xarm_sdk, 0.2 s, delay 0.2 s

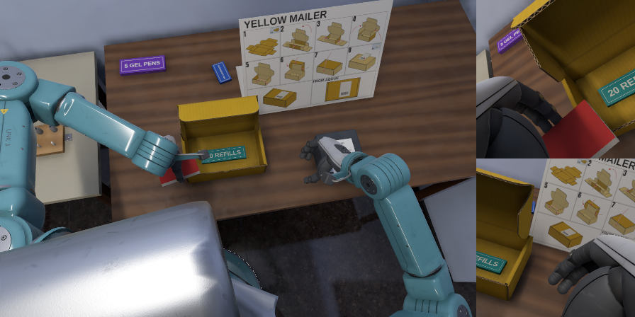R 432 -146 974, -27 35 -90, 93 33 -15, 48, tips 15 15 125, 21 79 125, 4 78 125. L 332 157 934, -22 -21 -95, -72 -62 31, 53, tips 16 -12 124, 21 -81 126, 4 -81 125. Base. Camera 135 -70 1736, 32 11 -94, 34 -94 1
right.set_servo_cartesian([431.7, -146.5, 973.8, -170.5, -24.6, 105.6])
right.set_gripper_position(428)
right.move_thumb(14.7, 15.3, 124.6)
right.move_index(21.0, 79.0, 125.2)
right.move_middle(3.9, 78.3, 125.0)
left.set_servo_cartesian([331.9, 156.5, 933.9, 162.1, -0.9, -48.7])
left.set_gripper_position(471)
left.move_thumb(15.6, -12.4, 124.5)
left.move_index(20.9, -80.5, 125.7)
left.move_middle(4.0, -80.8, 125.1)
base.move(0.0, 0.0, 0.0)

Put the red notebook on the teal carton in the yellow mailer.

right.set_servo_cartesian([431.8, -146.5, 974.0, -170.5, -24.6, 105.6])
right.set_gripper_position(430)
right.move_thumb(14.8, 15.0, 124.6)
right.move_index(21.0, 79.2, 125.2)
right.move_middle(3.9, 78.5, 125.0)
left.set_servo_cartesian([377.2, 70.4, 915.0, 175.7, -0.8, -58.9])
left.set_gripper_position(340)
left.move_thumb(16.2, -25.7, 123.2)
left.move_index(20.6, -72.4, 124.3)
left.move_middle(4.0, -76.2, 125.0)
